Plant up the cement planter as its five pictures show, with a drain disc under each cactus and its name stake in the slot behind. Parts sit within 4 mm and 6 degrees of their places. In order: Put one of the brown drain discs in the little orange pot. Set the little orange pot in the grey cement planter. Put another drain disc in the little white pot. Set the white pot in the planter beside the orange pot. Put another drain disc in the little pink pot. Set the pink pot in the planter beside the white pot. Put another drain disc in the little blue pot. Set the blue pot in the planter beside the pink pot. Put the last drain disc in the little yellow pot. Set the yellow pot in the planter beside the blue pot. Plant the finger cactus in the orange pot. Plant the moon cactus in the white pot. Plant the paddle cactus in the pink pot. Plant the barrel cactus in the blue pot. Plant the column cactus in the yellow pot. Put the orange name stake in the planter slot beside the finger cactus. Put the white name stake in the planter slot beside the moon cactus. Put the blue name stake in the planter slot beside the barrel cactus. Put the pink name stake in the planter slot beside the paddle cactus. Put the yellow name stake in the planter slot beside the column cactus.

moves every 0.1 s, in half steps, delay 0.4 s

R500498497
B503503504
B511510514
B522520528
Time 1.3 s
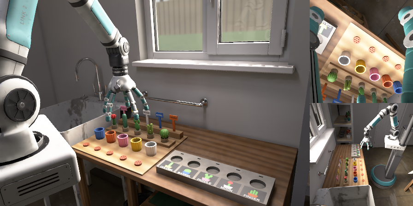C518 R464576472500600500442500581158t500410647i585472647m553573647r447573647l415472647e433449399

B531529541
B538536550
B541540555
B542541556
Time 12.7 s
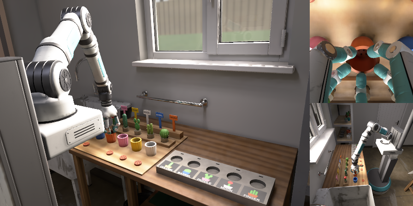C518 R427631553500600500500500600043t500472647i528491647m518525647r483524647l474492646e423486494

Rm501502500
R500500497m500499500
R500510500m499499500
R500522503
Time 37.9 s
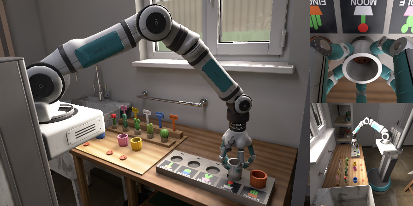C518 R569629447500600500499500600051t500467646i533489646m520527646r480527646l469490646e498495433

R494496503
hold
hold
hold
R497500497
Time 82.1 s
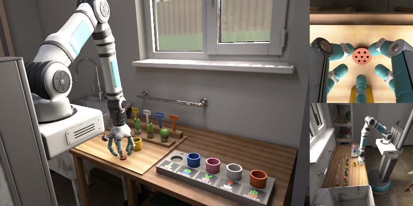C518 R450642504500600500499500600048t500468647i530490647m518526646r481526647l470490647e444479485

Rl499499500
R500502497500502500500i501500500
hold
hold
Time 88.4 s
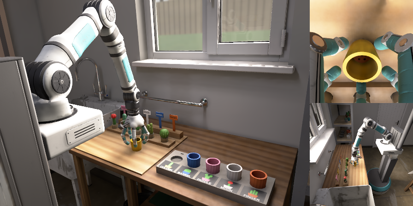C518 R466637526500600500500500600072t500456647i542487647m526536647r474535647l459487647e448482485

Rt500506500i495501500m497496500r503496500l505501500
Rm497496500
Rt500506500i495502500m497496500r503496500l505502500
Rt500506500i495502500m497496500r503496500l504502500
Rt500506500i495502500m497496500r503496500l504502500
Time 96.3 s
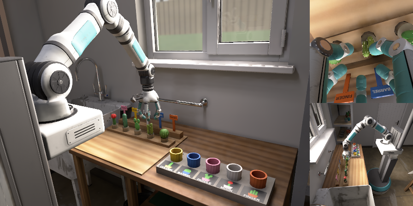C518 R485612549501600500530500595050t500467647i531490647m519527647r480527646l469490647e451480482

hold
R501512499500504500500
R501526499500506500500
R501540499
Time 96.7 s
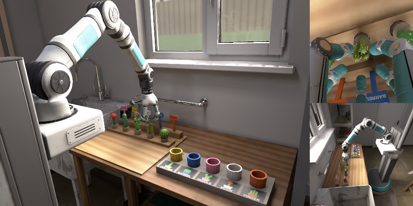C518 R484617551500600500531500595050t500467647i531490647m519527647r480527646l469490647e451483485

R500544497
R500540497
R500528497
R500514497
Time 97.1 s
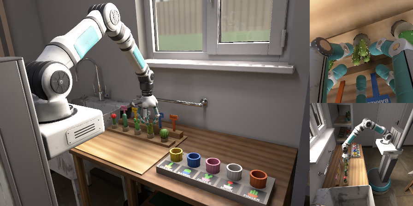C518 R484621551500600500533500594050t500467647i531490647m519527647r480527646l469490647e452486486

hold
R500498497
hold
Rt500502500i499501500m499498500r501499500l502501500
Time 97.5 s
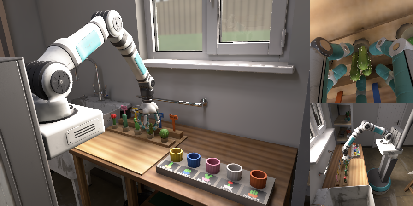C518 R484629551500600500533500594050t500467647i531490647m519527647r480527646l469490647e453491488

Rt500505500i495502500m497495500r503496500l505502500
Rt500505500l505502500
Rt500505500i495501500m497495500r503496500l506502500
Rt500505500i495501500m496495500r503496500l506502500
Rt500505500i495501500r503496500l506502500
Rt500505500i495502500m496495500r503496500l506502500
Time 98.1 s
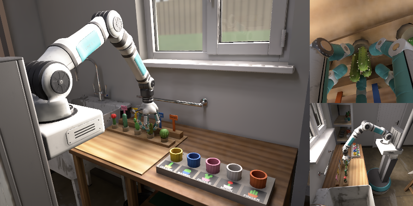C518 R484630551500600500533500594046t500469647i530490647m518525647r481526646l470490647e453492489

Rt500505500i495502500m499499499r503496500l501500499
Rt500505500i499500500r503496500l501500499
Rt500505500r503496500
Rt500506500r503496500
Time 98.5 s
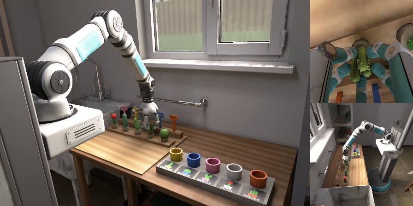C518 R484630551500600500533500594034t500476647i524492647m515520647r485521647l477492647e453492489

Rt500500499r503496500
Rt500502498i496501498m498497498r502498498l504501498
Rt500505497i491503496m495493496r504494496l508503496
R500494497t500507497i490504496m494492496r504495496l509503496
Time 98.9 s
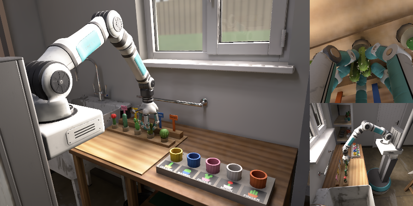C518 R484630551500600500533500594026t500481647i522493647m514519647r488516647l476492647e453492489

R500474497m494493497l508503497
R501448496t500504498i493502497m495494497r504497497l506502497
R505420491t500503499i494501498r504498498l505501498
R512404484i493501497m496494497
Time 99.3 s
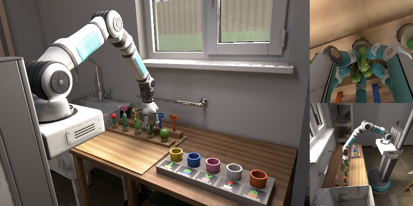C518 R484630551500600500533500594024t500482646i522493647m514519646r489514646l478493646e453492489

R528408466m495493497r505497498l506502498
R545424446t500505497i492502496m495493496r505496497l507502497
R561452428i491502496m494493496r506496497l508502497
R569476419
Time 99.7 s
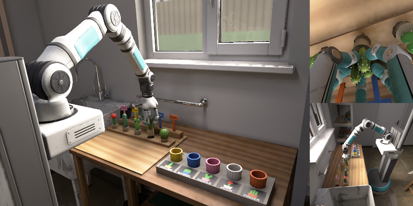C518 R484619550500600500533500594023t500483646i522494647m514519647r489514646l478493646e452485485

R572492416t500505498m495493496
R572498416
R570502415
R570500415
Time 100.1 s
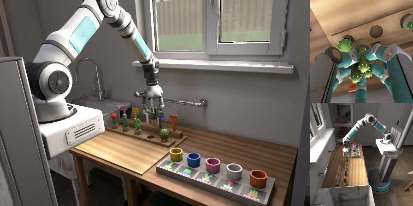C518 R494603540500600500533500594023t500483646i521493647m514519646r489514646l478493647e454473475

R570500415
R569500417499498499500
R569502417
R570502415m494493496r506497497
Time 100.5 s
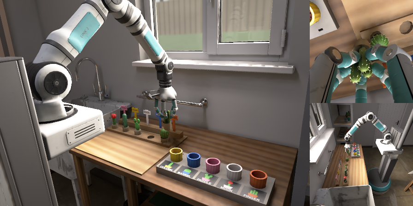C518 R510603522500600500533500594023t500484646i521493647m514519646r489514646l478493647e461470466

R572500416
R570500418
R569500417500498500500
R569500417
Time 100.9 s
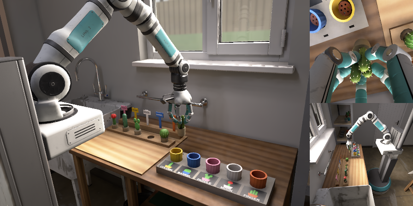C518 R526604504500600500532500595023t500484646i521493647m514519646r489514646l478493647e469470458

R569500417
R569500417
R569502417
R569500417i491501496r507498497l507502497
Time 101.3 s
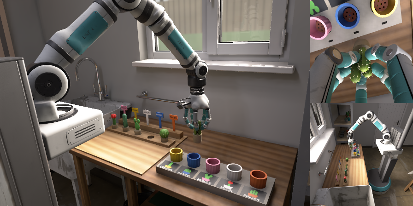C518 R542604486499600500532500595023t500484646i521493647m514519646r489514646l478493647e477472449

R569500417
R569500417
R567500418500498497500
R567500418
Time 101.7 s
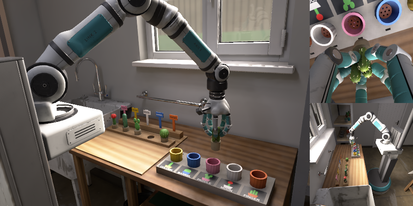C518 R558605467499600500531500595023t500484646i521493647m514519646r489514646l478493647e485476441

R565502421
R558506428
R536518455
R513528482
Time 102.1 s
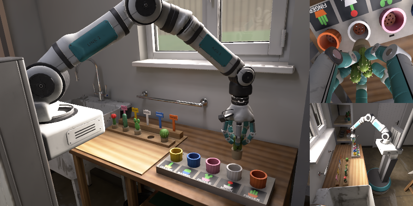C518 R574605449500600500531500595023t500484646i521493647m514519646r490514646l478493647e492484432

R501520499
Ri491502496m493494496l507500497
R497496500
hold
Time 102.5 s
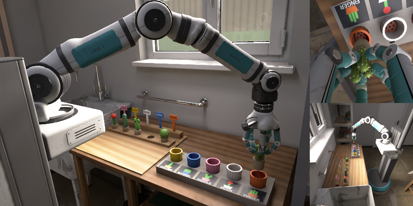C518 R587608435500600501531500595023t500484646i521493647m515519646r490514646l478493647e499494425

hold
hold
R494496500
R493496502
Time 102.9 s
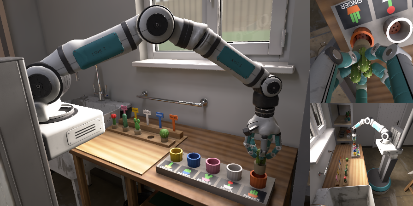C518 R587611434500600500531500595023t500484646i521493647m514519646r490514646l478493647e500496425

hold
hold
hold
R497512497
R496530496
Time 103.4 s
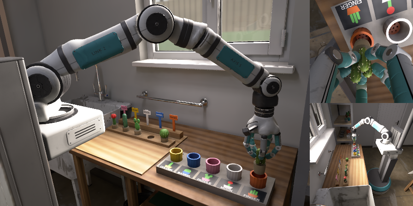C518 R587611434500600500531500595023t500484646i521493647m514519646r490514646l478493647e499495425

R494542497
R496544499
R497536500500500500500
R497524500
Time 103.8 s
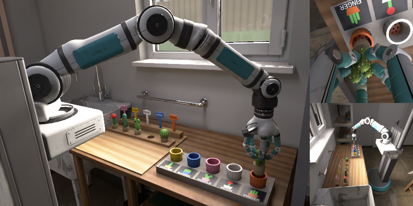C518 R587613434500600500531500595023t500484646i521493647m514519646r490514646l478493647e500496425

R497508500
hold
hold
Rt501503499i493501497m494495497r504498498l505501498
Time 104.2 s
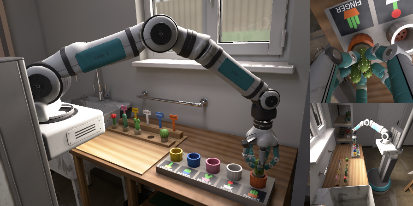C518 R586622434500600500531500595023t500484646i521493647m514519646r490514646l478493647e502502425

Rt500501499i498501499m498498499r501499499l502500499
Rt500499500i501500500m501500500r500501500l499500500
Rm501501500r500501500
Rt500499500i501499500r500501500l499500500
Rt500499500m500501500r500501500
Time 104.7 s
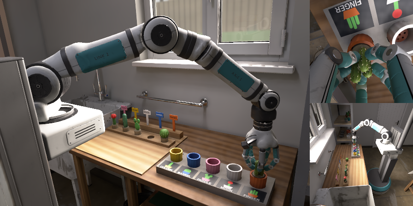C518 R586623434500600500531500595023t500484647i522493647m514519646r489514646l478493647e502503425

Rt500497500i503499500m501503500r499503500l497499500
Rt500491500i506498500m504506500r496507500l494498500
Rt500489500i507497500m505507500r494509500l492497500
R499498499i505498500m503505500r495507500l495498500
Ri502499500m501502500l498499500
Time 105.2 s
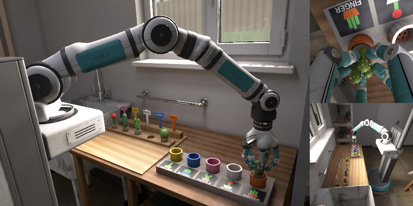C518 R586623434500600500531500595026t500482647i523493647m516521647r488515646l477493647e502503425

Ri499500500m499499500l501500500
Rm499498500
Rm498497500
hold
